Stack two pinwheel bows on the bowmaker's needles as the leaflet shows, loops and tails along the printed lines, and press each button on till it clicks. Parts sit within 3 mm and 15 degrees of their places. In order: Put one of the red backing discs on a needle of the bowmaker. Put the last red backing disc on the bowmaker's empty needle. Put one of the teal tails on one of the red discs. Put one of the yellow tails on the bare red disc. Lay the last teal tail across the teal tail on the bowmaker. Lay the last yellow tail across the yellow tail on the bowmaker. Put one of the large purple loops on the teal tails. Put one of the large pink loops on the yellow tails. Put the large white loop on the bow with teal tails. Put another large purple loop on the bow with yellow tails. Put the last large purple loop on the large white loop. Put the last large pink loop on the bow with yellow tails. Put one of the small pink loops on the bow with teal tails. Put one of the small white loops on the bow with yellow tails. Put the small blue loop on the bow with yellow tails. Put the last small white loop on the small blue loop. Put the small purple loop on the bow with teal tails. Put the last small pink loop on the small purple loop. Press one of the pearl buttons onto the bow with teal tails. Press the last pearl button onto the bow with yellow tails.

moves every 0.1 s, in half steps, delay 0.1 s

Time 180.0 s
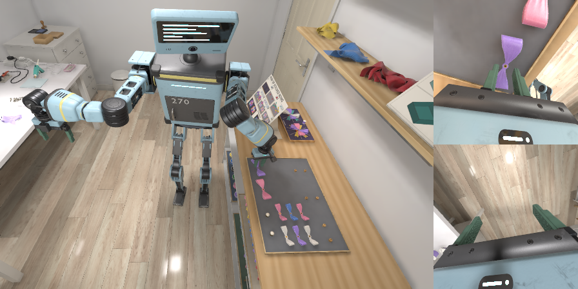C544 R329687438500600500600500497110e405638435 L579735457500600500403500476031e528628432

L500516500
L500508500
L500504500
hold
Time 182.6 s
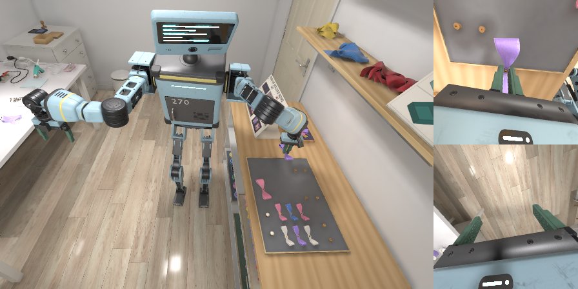C544 R329687438500600500600500497110e405638435 L619717473499600500400499507011e562621435

L585500557500522498500e588518537
L582500562500524500500
L580500570498524500500
L573502573498524500500
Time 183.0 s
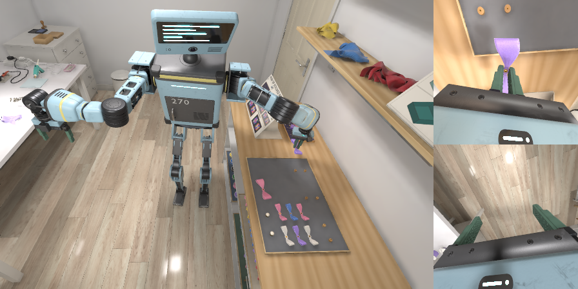C544 R329687438500600500600500497110e405638435 L640717488499600500404499527011e586627446

L568500577500524498500
L563500582500524498500
L556500587500524498500
L549500589500524500500e560508567
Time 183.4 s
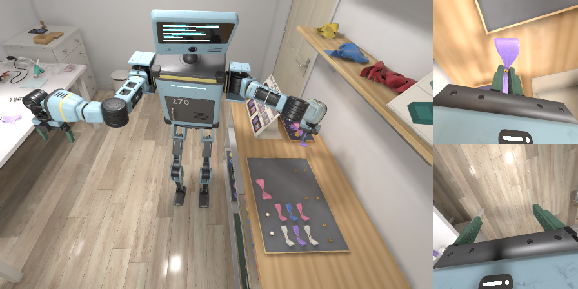C544 R329687438500600500600500497110e405638435 L653717506500600500410499544011e601631458

L544500592498524500500
L537500597498524500500
L530500599500524498500
L524500600500524498500
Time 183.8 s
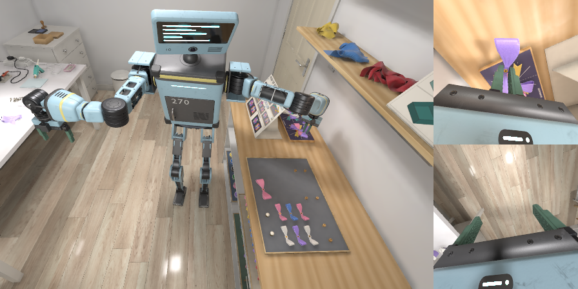C544 R329687438500600500600500497110e405638435 L661717525499600500419500558011e610633471

L515500602500522500500
L511500603500522500500
L505498604500522498500
L498498604500522498500
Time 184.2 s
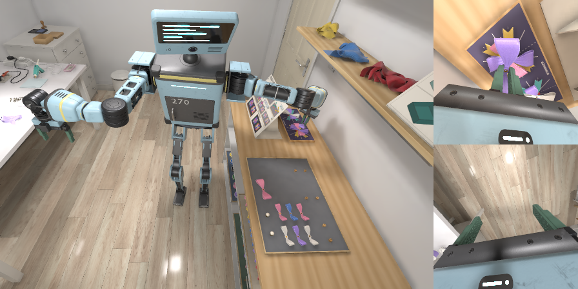C544 R329687438500600500600500497110e405638435 L664717550500600500432500573011e619636492

L494500603500522500500
L492500603500520500500
L488500604500518500500
L483502601500518498500
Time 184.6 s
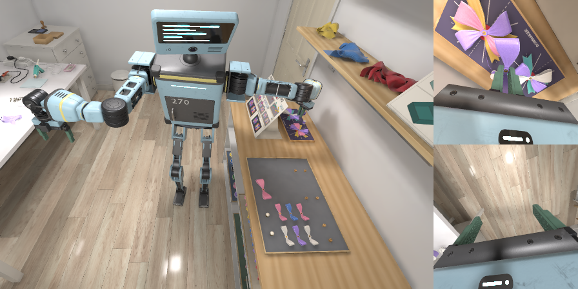C544 R329687438500600500600500497110e405638435 L663716570499600500443500582011e622638506

L480506594500518498500
L483510582500514500500
L486520558500510500500
L492528535500508498500
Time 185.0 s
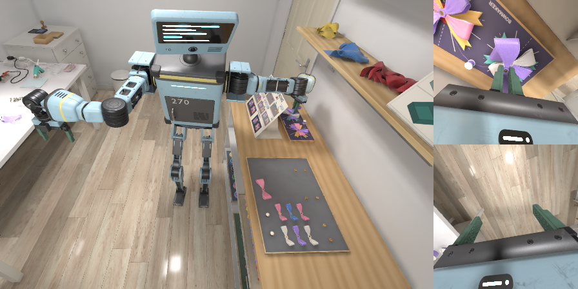C544 R329687438500600500600500497110e405638435 L658719591499600499453500588011e621640527

L496528516
L499520504502502500500
L500512500
L500504500
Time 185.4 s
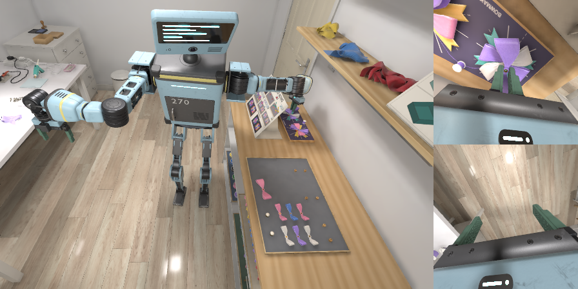C544 R329687438500600500600500497110e405638435 L658724593500600500456500590011e621641530

hold
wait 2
L502502500
L502506500
L502510500
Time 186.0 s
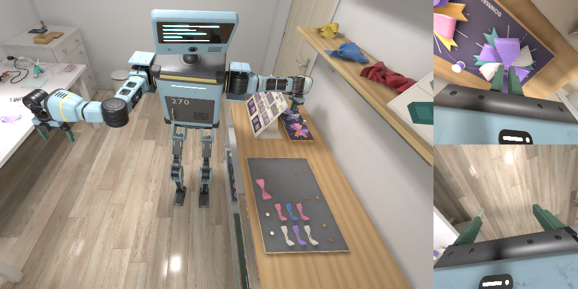C544 R329687438500600500600500497110e405638435 L658724593500600500456500590011e621641531

L502512499
L500512498
L500510500
L500510500
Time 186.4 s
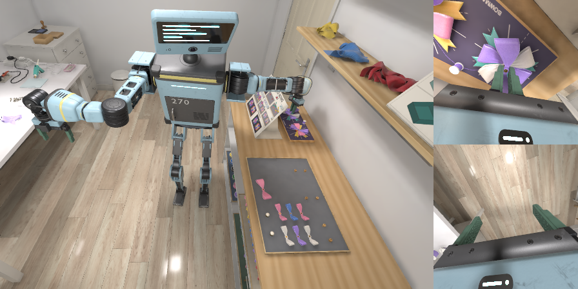C544 R329687438500600500600500497110e405638435 L658727593500600500456500590011e620642532

L500512500
L500512500
L500510500
L500508500
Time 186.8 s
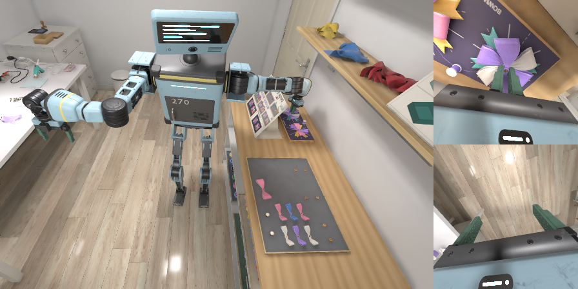C544 R329687438500600500600500497110e405638435 L658729593500600500456500590011e620643533

hold
hold
hold
L500500500500500500510
L500500500500500500506
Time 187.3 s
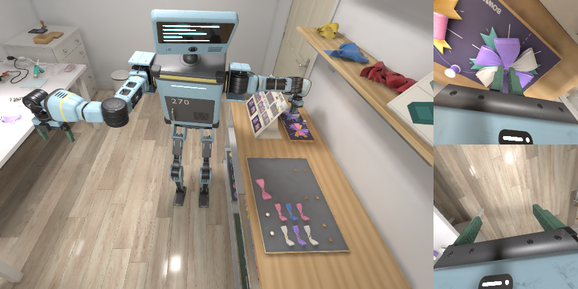C544 R329687438500600500600500497110e405638435 L658730593500600500456500590017e620643533

hold
hold
hold
hold
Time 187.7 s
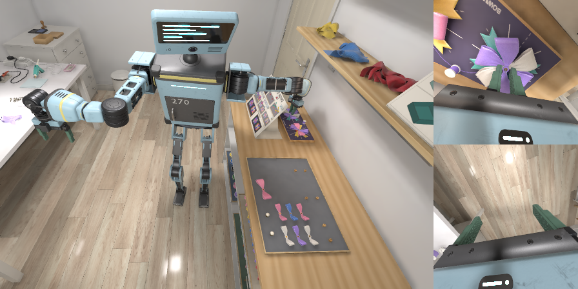C544 R329687438500600500600500497110e405638435 L658730593500600500456500590017e620643533

hold
hold
L500482500
L500462498500500500513
L501450488500498500500
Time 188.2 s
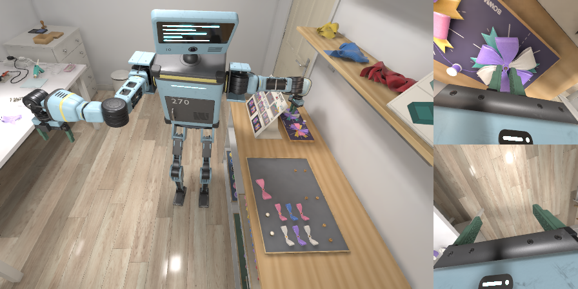C544 R329687438500600500600500497110e405638435 L658726592500600500456500590024e620642531

L505450470500496500500
L512462441500492500500
L516478415500488502500
L515490399500484502500
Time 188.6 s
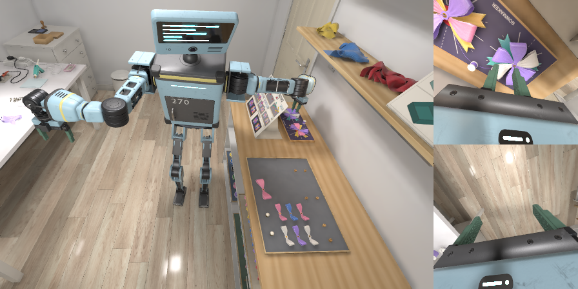C544 R329687438500600500600500497110e405638435 L660717580500600500450500587030e622638517

L514496394500482500500
L511500392500482500500
L506500393500482500500
L503500392500482502500
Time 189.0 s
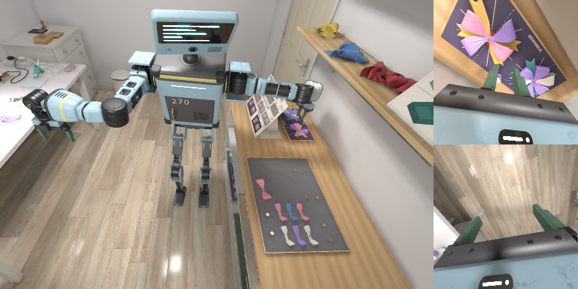C544 R329687438500600500600500497110e405638435 L663717557500600501439500579030e621636497

L501500391500482502500
L496500392500480500500
L492500393500478500500
L488500392500478500500
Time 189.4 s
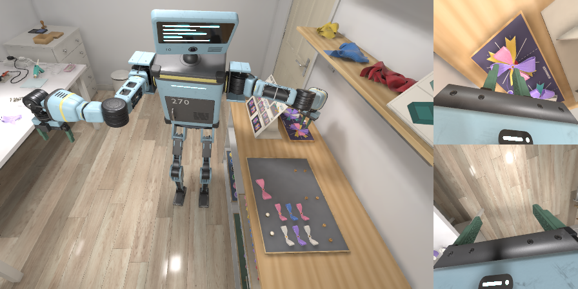C544 R329687438500600500600500497110e405638435 L662717533500600501427500569030e614634479

L484502394500480500500
L477502394498480501500
L475500396500478502500
L471498397500478500500e449484437
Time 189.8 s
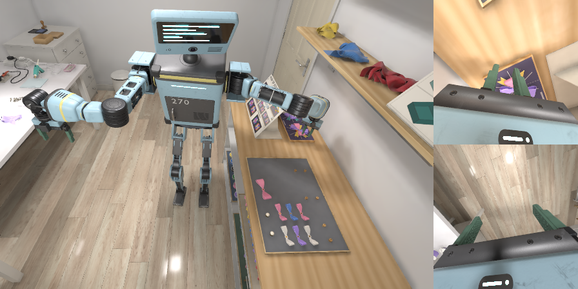C544 R329687438500600500600500497110e405638435 L659717513500600500418500558030e607633466

L464500397500478500500e443482437
L460500400500478500500e440488441
L455500401500478500500e435490444
L450500404500476500500e430488447
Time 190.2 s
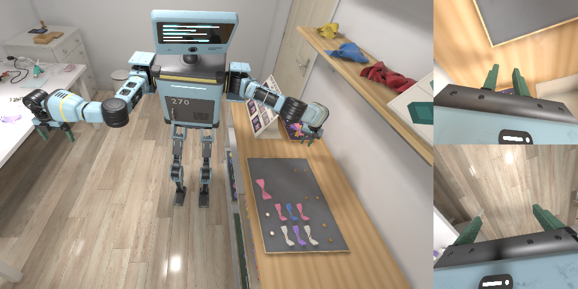C544 R329687438500600500600500497110e405638435 L651717490500600500410500543030e594630452

L448500406500478500500e427492450
L443500409500478500500e426490456
L438500412500478500500e425484462
L434500415500478500500e422488465
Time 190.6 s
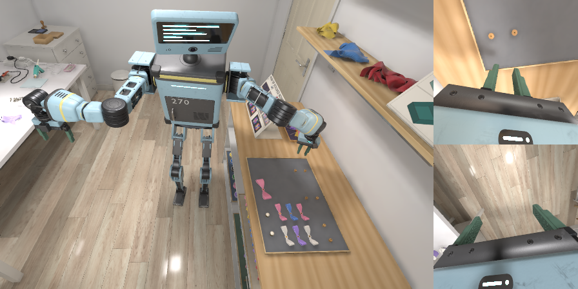C544 R329687438500600500600500497110e405638435 L637717467500600500403500525030e574627439

L431500416500478502500
L428500420500478502500
L425500423500480500500
L423500427500480500500
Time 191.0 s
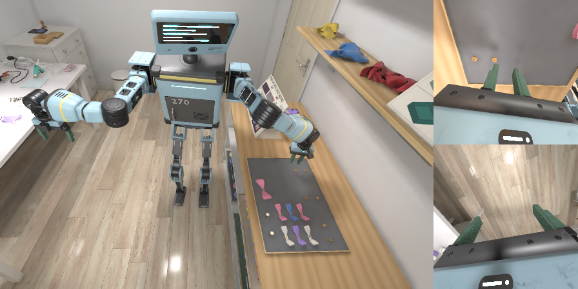C544 R329687438500600500600500497110e405638435 L622717450500600500400500509030e555626433

L418500428500480500500e416488491
L417500431500480500500
L415500435500480500500
L414502439500482500500
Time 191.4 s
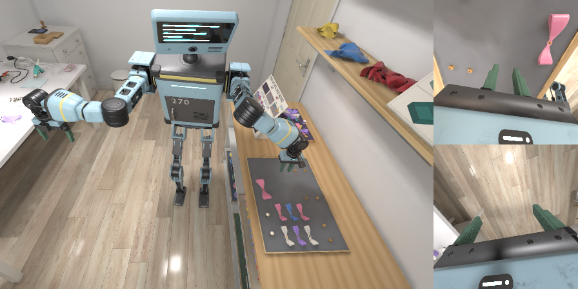C544 R329687438500600500600500497110e405638435 L604717434500600500400500493030e536624432

L411504440500484500500
L416516446500484500500e428502510
L426530454500486502500e447510508
L450544470500488502500e470522503
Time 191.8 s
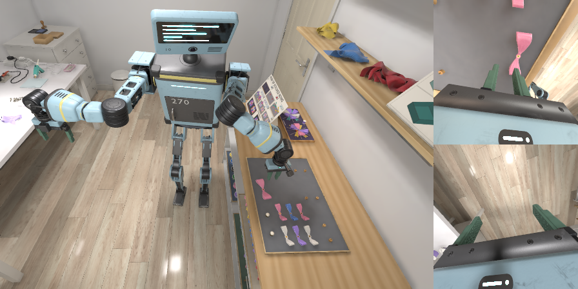C544 R328688438500600500600500497110e405638435 L585720422500600500402500481030e520625434

L473552485500490500500
L489542493
L498528500
L502512500
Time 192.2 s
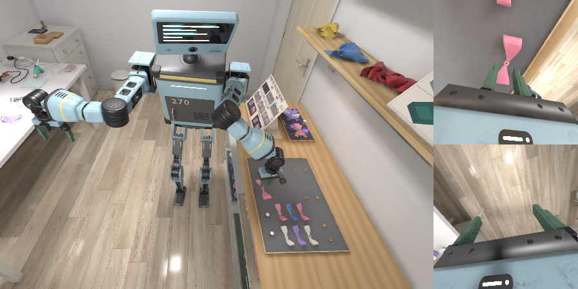C544 R329687438500600500600500497110e405638435 L582729420500600500403500477030e519631433

L500504500
hold
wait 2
L498510500
L494520499
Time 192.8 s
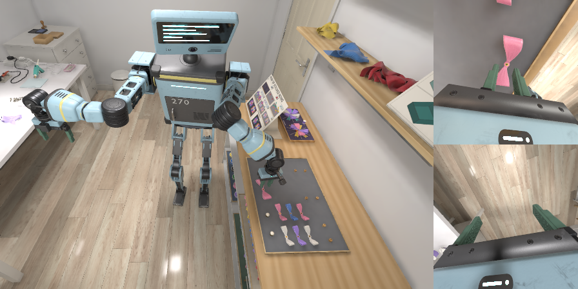C544 R329687438500600500600500497110e405638435 L582730420500600500403500477030e519631433

L496528499
L498528500
L500524500
L500516500
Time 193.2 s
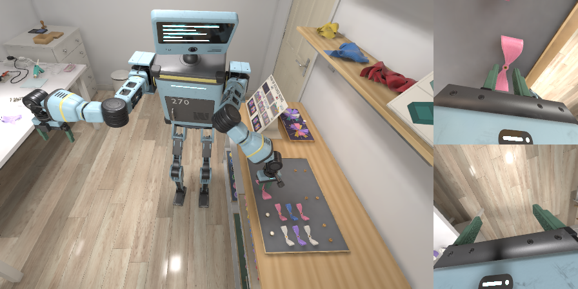C544 R329687438500600500600500497110e405638435 L581735420500600500403500477030e520635433

L500510500
hold
hold
L500500500500500500470
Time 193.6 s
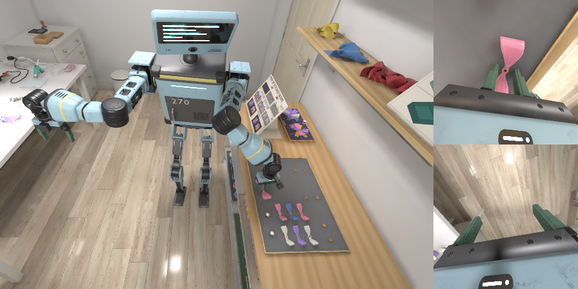C544 R329687438500600500600500497110e405638435 L581738420500600500403500477030e520637433

hold
hold
hold
hold
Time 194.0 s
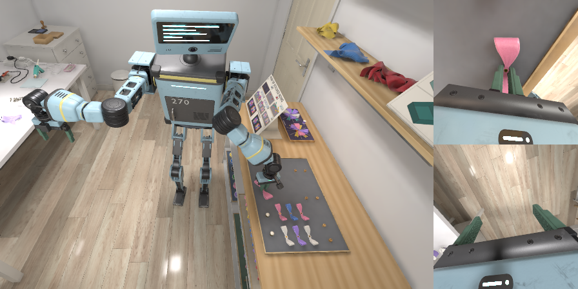C544 R329687438500600500600500497110e405638435 L581738420500600500403500477012e520637433

hold
L500482500
L502460500e498468501
L506438501500502500500
L511426505500504500500
